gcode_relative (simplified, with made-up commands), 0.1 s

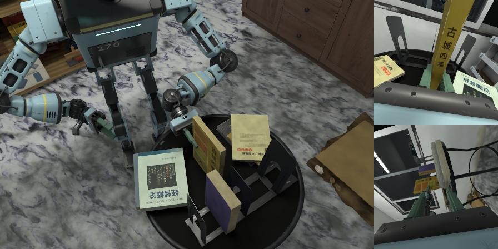R 364 -146 65, 84 54 -1, 0 -1 -100, 50. L 600 152 148, 96 18 -20, 19 -98 0, 20. Base. Camera 1188 -82 1100, -57 19 -80, 35 94 -3

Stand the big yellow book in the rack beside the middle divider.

T2 G91 G1 X12.9 Y2.5 Z-0.6 A0.0 B0.0 C0.0 S0.0
